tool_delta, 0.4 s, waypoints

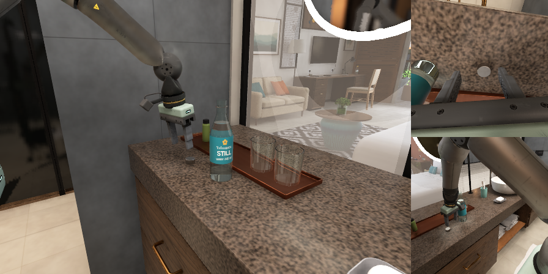R -75 234 688, 12 99 11, -70 1 71, 60. Camera 318, 0 30 95, 100 1 0

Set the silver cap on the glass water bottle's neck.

R465508514499517498500
